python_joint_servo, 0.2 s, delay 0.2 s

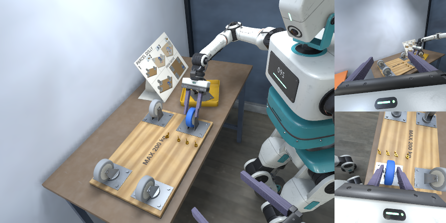R joints 54 74 -64 120 -96 56 -12, 446 -224 125, 31 43 -85, 82 -57 0, 48. L joints 10 71 21 81 -35 83 -62, 461 406 427, 46 -89 -7, -89 -46 3, 128. Torso joints 330. Base. Camera 536 686 919, 2 -77 -64, -98 10 -15
right.servo_j([0.946, 1.283, -1.112, 2.102, -1.679, 0.979, -0.215])
right.gripper.move(0.048)
left.servo_j([0.177, 1.233, 0.360, 1.409, -0.603, 1.442, -1.078])
left.gripper.move(0.128)
torso.move(0.330)
base.move(0.000, 0.000, 0.000)

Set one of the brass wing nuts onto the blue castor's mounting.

right.servo_j([1.086, 1.215, -1.046, 2.058, -1.602, 1.226, -0.178])
left.servo_j([0.183, 1.234, 0.352, 1.404, -0.601, 1.442, -1.080])
